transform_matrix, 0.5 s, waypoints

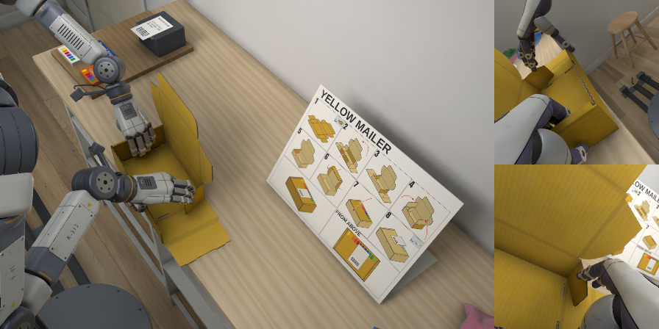R 339 -112 927, 19 9 -98, 95 -27 16, 96, tips 15 -12 123, 21 104 125, 5 113 123, -12 107 122, -28 105 102. L 370 108 887, -2 -7 -100, 9 99 -7, 4, tips 16 -39 122, 21 -58 124, 4 -59 123, -12 -59 122, -28 -60 109. Base. Camera 72 -798 1907, 38 51 -77, 80 -60 0
right matrix: 0.254 0.948 0.191 0.339 0.958 -0.274 0.088 -0.112 0.135 0.161 -0.978 0.927; gripper: 0.096; thumb: 0.015 -0.012 0.123; index: 0.021 0.104 0.125; middle: 0.005 0.113 0.123; ring: -0.012 0.107 0.122; little: -0.028 0.105 0.102
left matrix: -0.996 0.091 -0.020 0.370 0.092 0.993 -0.070 0.108 0.014 -0.071 -0.997 0.887; gripper: 0.004; thumb: 0.016 -0.039 0.122; index: 0.021 -0.058 0.124; middle: 0.004 -0.059 0.123; ring: -0.012 -0.059 0.122; little: -0.028 -0.060 0.109
base: 0.000 0.000 0.000

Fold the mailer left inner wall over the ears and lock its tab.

right matrix: 0.255 0.950 0.180 0.338 0.957 -0.275 0.090 -0.112 0.135 0.149 -0.979 0.923; gripper: 0.088; thumb: 0.015 -0.007 0.124; index: 0.021 0.106 0.125; middle: 0.004 0.108 0.125; ring: -0.012 0.105 0.122
left matrix: -0.995 0.094 -0.031 0.369 0.091 0.991 0.103 0.108 0.040 0.099 -0.994 0.875; gripper: 0.000; thumb: 0.020 -0.071 0.104; index: 0.020 -0.040 0.117; middle: 0.004 -0.051 0.120; ring: -0.012 -0.053 0.120; little: -0.027 -0.058 0.109
